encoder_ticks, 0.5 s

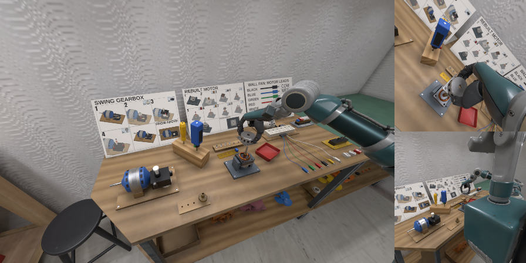R joints 91 76 -73 108 91 -71 9, 519 -286 1035, 0 0 -100, 91 42 0, 49, tips 15 15 124, 23 79 125, 6 79 126, -10 42 56, -22 42 51. Torso joints 625. Base. Head -9 36. Camera 139 -19 1362, 80 -12 -59, -16 -99 0
3086,2908,1222,3276,3079,1242,2148,49,15,15,124,23,79,125,6,79,126,-10,42,56,-22,42,51,625,0,0,2048,1946,2457

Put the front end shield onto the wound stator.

3026,2937,1202,3292,3061,1311,2119,34,15,28,123,23,73,125,6,71,124,-11,43,55,-22,42,50,625,0,0,2048,1946,2458
